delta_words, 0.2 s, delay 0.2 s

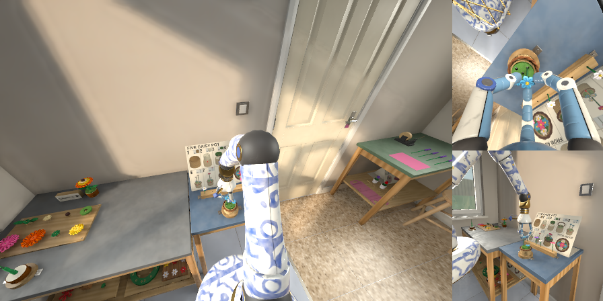R 4 679 504, 0 100 0, -44 0 90, 23, tips 0 -20 146, 16 9 146, -17 9 146. Base. Camera 810, 0 59 81, 100 0 0

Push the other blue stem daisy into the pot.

R down 9 close 15t500511495i488492494m512493494
